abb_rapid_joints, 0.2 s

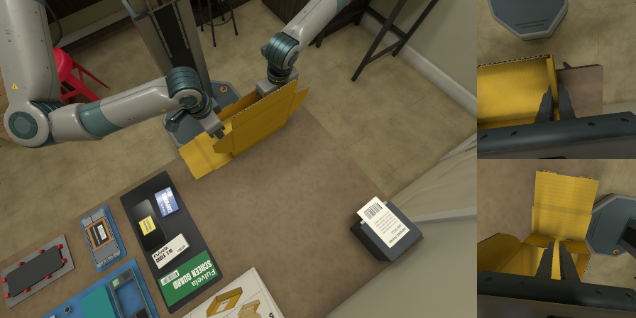R joints 49 33 -72 113 57 -87 -18, 498 -90 68, 4 17 -98, -100 0 -4, 14. L joints 59 34 -91 108 60 -81 77, 497 134 20, 0 0 -100, 0 100 0, 10. Torso joints 805. Base. Camera 834 -189 718, -33 15 -93, 54 84 -6
T_ROB_R: MoveAbsJ [48.9,32.9,-71.8,113.4,57.1,-87.1,-17.5], vmax, fine, tool0;
T_ROB_R: g_MoveTo 14.0;
T_ROB_L: MoveAbsJ [59.3,33.6,-91.1,107.8,59.5,-80.9,77.2], vmax, fine, tool0;
T_ROB_L: g_MoveTo 9.6;
Set_torso [805.2];
Set_base [0.0,0.0,0.0];

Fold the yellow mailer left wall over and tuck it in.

T_ROB_R: MoveAbsJ [50.2,32.7,-71.6,114.7,58.4,-89.9,-15.7], vmax, fine, tool0;
T_ROB_R: g_MoveTo 16.1;
T_ROB_L: MoveAbsJ [58.9,33.9,-91.5,107.3,59.3,-80.7,76.7], vmax, fine, tool0;
T_ROB_L: g_MoveTo 0.0;
Set_torso [804.3];
Set_base [0.0,0.1,0.0];
